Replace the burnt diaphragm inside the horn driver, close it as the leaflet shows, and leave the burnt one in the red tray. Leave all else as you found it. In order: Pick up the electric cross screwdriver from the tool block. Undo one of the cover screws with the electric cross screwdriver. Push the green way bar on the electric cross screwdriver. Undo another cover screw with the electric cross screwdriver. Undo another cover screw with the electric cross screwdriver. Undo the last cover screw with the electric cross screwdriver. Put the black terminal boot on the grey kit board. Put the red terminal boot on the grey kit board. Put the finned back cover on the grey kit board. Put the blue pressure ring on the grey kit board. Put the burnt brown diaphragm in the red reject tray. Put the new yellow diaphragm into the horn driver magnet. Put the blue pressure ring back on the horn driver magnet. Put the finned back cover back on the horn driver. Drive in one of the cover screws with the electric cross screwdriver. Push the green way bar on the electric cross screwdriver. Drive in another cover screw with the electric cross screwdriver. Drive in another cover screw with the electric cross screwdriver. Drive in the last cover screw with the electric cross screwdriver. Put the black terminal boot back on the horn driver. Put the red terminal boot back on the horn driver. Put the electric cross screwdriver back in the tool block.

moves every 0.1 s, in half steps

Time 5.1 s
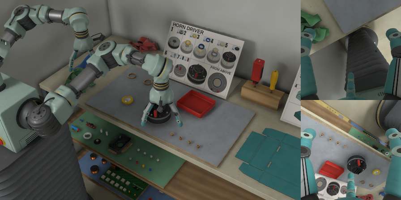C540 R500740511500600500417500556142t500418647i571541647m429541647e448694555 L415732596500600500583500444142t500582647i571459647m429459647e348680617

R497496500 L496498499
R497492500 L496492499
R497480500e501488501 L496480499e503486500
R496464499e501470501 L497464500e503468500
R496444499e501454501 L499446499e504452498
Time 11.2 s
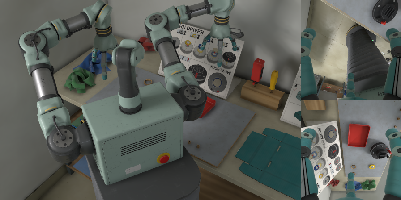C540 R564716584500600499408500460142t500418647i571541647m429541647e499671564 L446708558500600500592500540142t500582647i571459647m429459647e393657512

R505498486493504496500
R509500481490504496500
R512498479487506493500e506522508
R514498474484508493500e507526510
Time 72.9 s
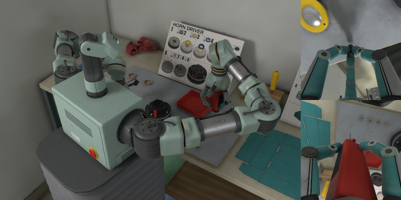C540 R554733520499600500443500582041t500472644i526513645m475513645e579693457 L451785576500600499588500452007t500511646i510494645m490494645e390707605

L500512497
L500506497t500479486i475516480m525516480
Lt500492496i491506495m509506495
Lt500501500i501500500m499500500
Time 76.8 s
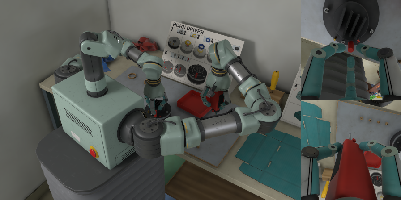C540 R554733520499600500443500582041t500472644i526513645m474513645e579694458 L492770555499600500595501530027t500521646i518489647m481489647e441708603

L497524500500500497500
hold
Rm534483479 L497504497
hold
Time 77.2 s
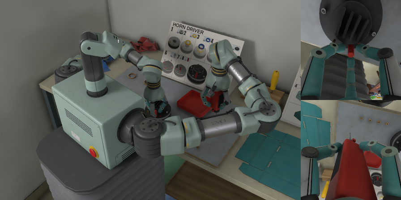C540 R554733520499600500443500582041t500472644i526513645m474513645e579694458 L492773555500600500595500530027t500521646i518489647m481489647e441711603

hold
Lt500496500i496502500m503502500
Li496503500m504503500
Lt500496500i496503500m504503500
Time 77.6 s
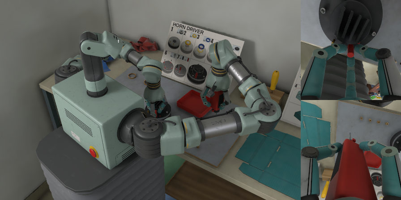C540 R554733520499600500443500582041t500472644i526513645m475513645e579694458 L492773555500600500595500530020t500518646i515491647m484491647e441711603

Lt500496500i495503500m505503500
Lt500496500i495503500m505502500
Lt500496500i495503500m505502500
Lt500496500i499501499m505503499
Lt500495498i492505496m507504496
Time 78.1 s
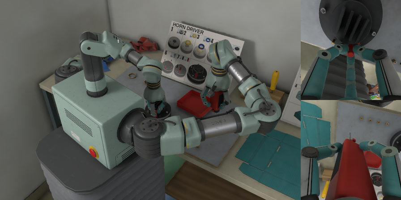C540 R554733520499600500443500582041t500472644i526513645m475513645e579694458 L492773555500600500595500530011t500513647i512493647m489493647e441711603

Lt500484490i478513484m521512485
Lt500480487i472516479m526515479
L497496500m525515481
L497484500
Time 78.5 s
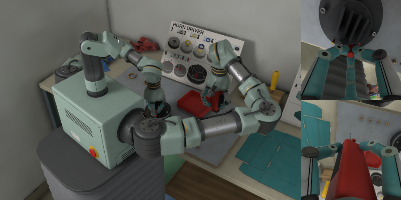C540 R554733520499600500443500582041t500472644i526513645m475513645e579694458 L492774555500600500595500530007t500512646i510494646m490494646e441711603

L497472500i474514480
L499458499t500480488i473515479m526515480
L499456499t500482489i474515481m525514481
L499466499
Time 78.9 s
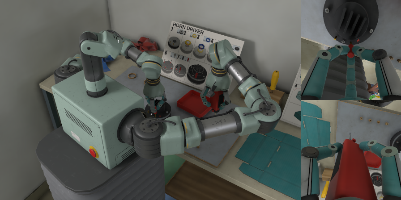C540 R554733520499600500443500582041t500472644i526513645m475513645e579694458 L492767555501600500595499530007t500512645i510494646m490494646e441708603

hold
hold
hold
hold
L483498503
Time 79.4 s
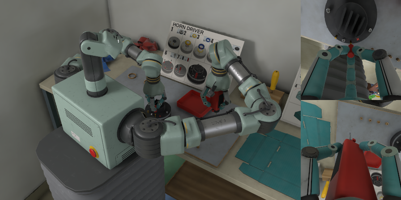C540 R554733520499600500443500582041t500472644i526513645m475513645e579694458 L492766555500600500595500530007t500512645i510494646m490494646e441706603

L465498508
L439498514499500501500
L421500519
L403502523
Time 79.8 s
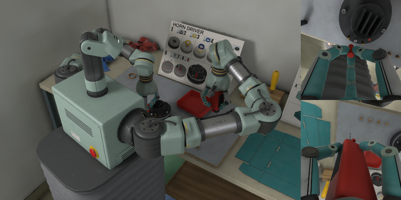C540 R554733520499600500443500582041t500472644i526513645m475513645e579694458 L482766558500600499595500530007t500512645i510494646m490494646e433706606

L392508526
L392526526500500503500
L402548525
L427566519
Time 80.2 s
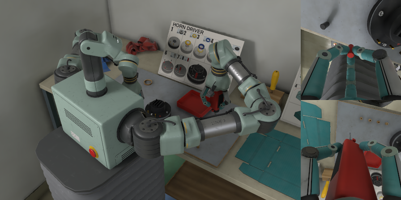C540 R554733520499600500443500582041t500472644i526513645m475513645e579694458 L464772563499600499595501530007t500512645i510494646m490494646e414708608

R499496499 L451576511499500501500
L473568505499500501500
L487556502
L496536499
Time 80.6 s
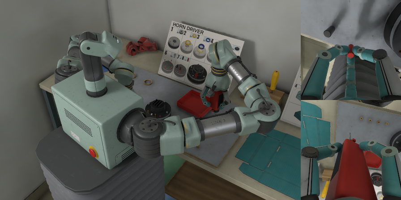C540 R554733520499600500443500582041t500472644i526513645m475513645e579694458 L460783564498600498595502530007t500512645i510494646m490494646e405714606

L499522499
L499512499
L499506499t500486492i480512487m520510487
Lt500495497i493504496m507504496
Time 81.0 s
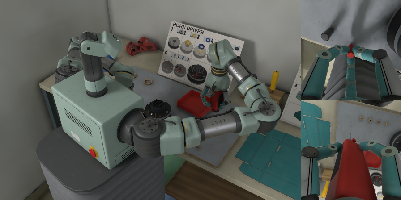C540 R554733520499600500443500582041t500472644i526513645m475513645e579694458 L460786564498600499595502530008t500512646i510494646m490494646e405716606

Lt500501500i501500500m499500500
Lt500502500i502499500m498499500
Lt500503500i502498500m498498500
Lt500504500i503498500m497498500
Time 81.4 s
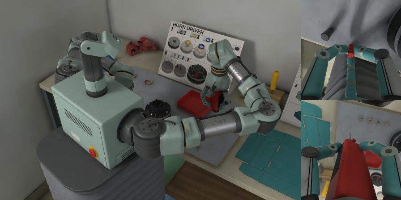C540 R554733520499600500443500582041t500472644i526513645m475513645e579694458 L460786564498600499595502530014t500515646i513492647m487493646e405716606

Lt500507500i506496500m494496500
Lt500505501m495497500
Li504498500
hold
hold
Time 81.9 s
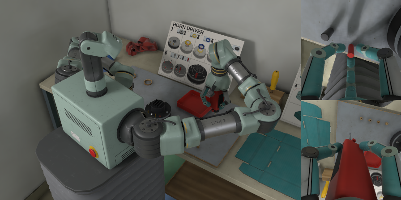C540 R554733520499600500443500582041t500472644i526513645m475513645e579694458 L460786564498600499595502530026t500521647i518489647m482490646e405716606

hold
L499484499
L499466499t500504500i503498500m496498500
L501444499500504500500t500513500i511494500m489494500
L507426498500510500500t500520500i517490500m483490500
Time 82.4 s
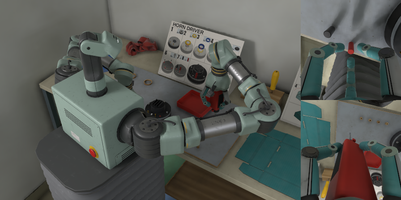C540 R554733520499600500443500582041t500472644i526513645m475513645e579694458 L460782564499600499596502529035t500526647i522487647m478488646e405714606

L527414501500518500500t500524500i521488500m479487500
L551412505501526499500
L581428508501530499500
L599448509501532499500m496498500
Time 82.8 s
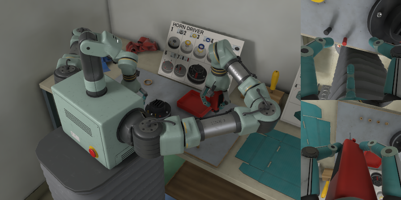C540 R554733520499600500443500582041t500472644i526513645m475513645e579694458 L467768565499600499599501517081t500549647i542476647m458475646e413705608

L611468512501532499500
L611482512501530499500
L598492511501526499500
L582498510501522499500
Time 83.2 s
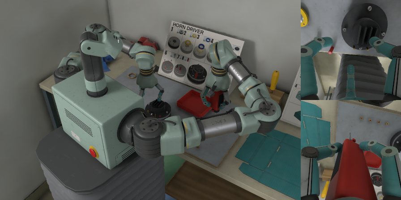C540 R554733520499600500443500582041t500472644i526513645m475513645e579694458 L486764567499600500600501499083t500550647i543475647m457475647e429701607

L558502506501516499500
L538506503501512499500
L518504501
hold
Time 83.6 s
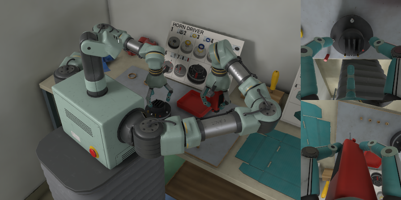C540 R554733520499600500443500582041t500472644i526513645m475513645e579694458 L495765568499600500600501490083t500550647i543475647m457475647e436700605

hold
hold
L499506499499500499500
L499516499
L499528499
